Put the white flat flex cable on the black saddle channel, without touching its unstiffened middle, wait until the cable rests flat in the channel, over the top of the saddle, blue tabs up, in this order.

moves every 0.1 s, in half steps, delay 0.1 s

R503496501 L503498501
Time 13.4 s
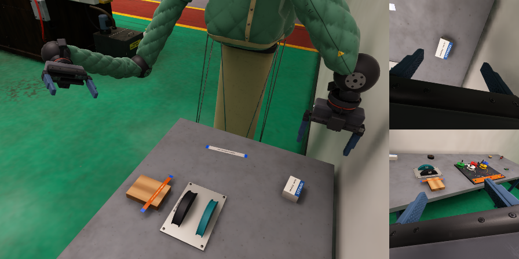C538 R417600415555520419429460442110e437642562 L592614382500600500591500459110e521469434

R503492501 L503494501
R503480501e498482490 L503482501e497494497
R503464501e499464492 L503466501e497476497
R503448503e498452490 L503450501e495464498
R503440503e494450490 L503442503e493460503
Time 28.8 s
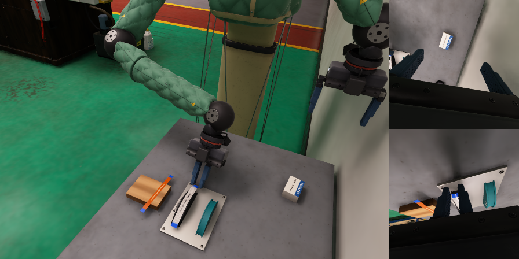C538 R508651375475586456587500451016e435587490 L592589382500600500591500459110e521443434

hold
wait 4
R501496502500500500518
hold
hold
hold
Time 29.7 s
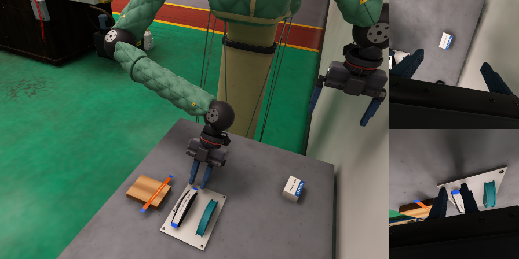C538 R508651375475586456587500451034e435587490 L592589382500600500591500459110e521443434

hold
R505488507498500501500
R509476516496500502500
R512462528495500504500
R515450537492500506540e486492504
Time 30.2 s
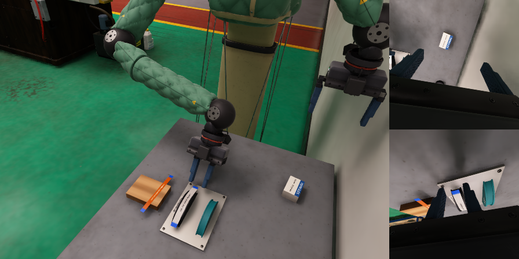C538 R509648377475585455587500451034e434587491 L592589382500600500591500459110e521443434

R518438542490500506540e484490504
R519432546490500506540e484492504
R522430547487500505540e486494504
R522432547488500507540e490494502
R515446537492500506540e494494500
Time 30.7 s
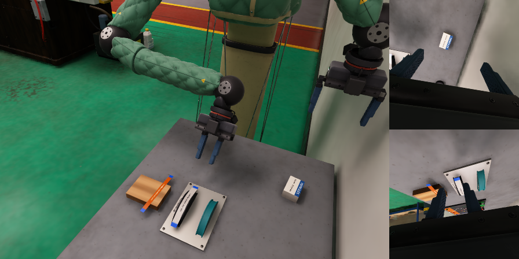C538 R514632388471579446587500451048e429585493 L592589382500600500591500459110e521443434

R513460527495500504540e497496497
R506480515496500502534
hold
R501498502
hold
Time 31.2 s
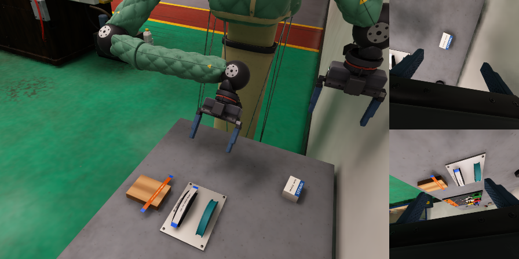C538 R516626393469576443587500452110e428585493 L592589382500600500591500459110e521443435

hold
R501496502
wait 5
R503498501
hold
hold
hold
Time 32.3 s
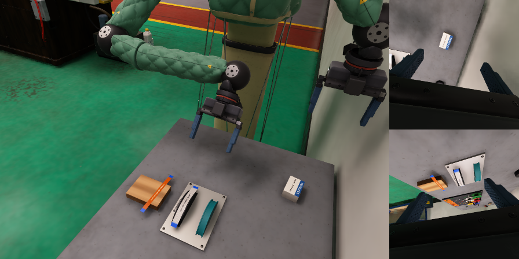C538 R516626393469576444587500452110e429585493 L592589382500600500591500459110e521443435

hold
hold
hold
hold
hold
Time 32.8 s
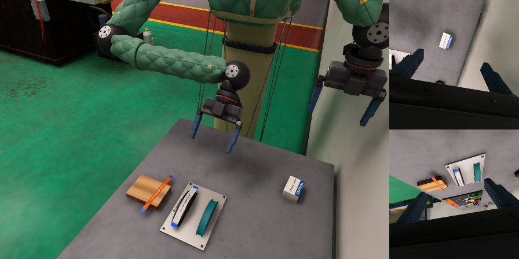C538 R516626393469576444587500452110e429585493 L592589382500600500591500459110e521443435

hold
hold
hold
hold
hold
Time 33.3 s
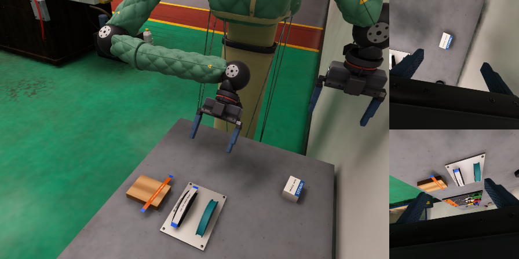C538 R516626393469576444587500452110e429585493 L592589382500600500591500459110e521443435

hold
hold
hold
hold
hold
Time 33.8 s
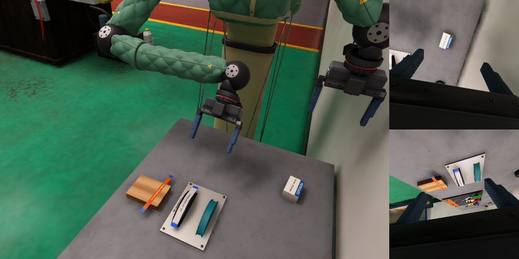C538 R516626393469576444587500452110e429585493 L592589382500600500591500459110e521443435

hold
hold
hold
hold
hold
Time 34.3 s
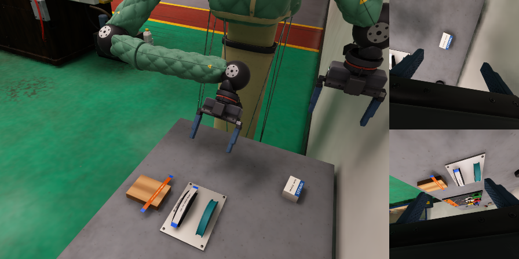C538 R516626393469576444587500452110e429585493 L592589382500600500591500459110e521443435

hold
hold
hold
hold
hold
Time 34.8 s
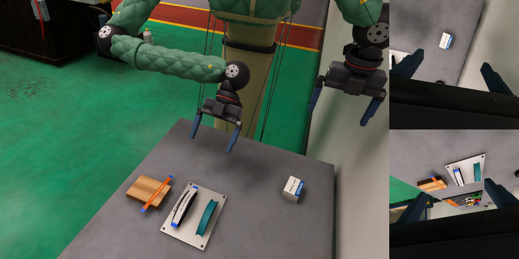C538 R516626393469576444587500452110e429585493 L592589382500600500591500459110e521443435

hold
hold
hold
hold
hold
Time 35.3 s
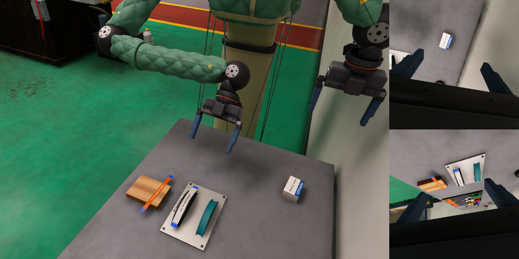C538 R516626393469576444587500452110e429585493 L592589382500600500591500459110e521443435

hold
hold
hold
hold
hold
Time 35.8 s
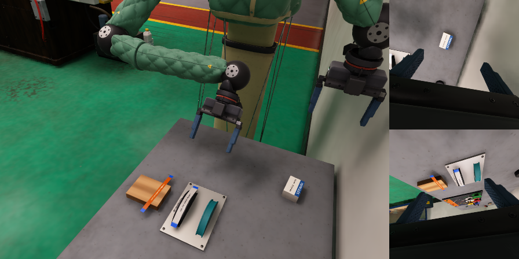C538 R516626393469576444587500452110e429585493 L592589382500600500591500459110e521443435

done
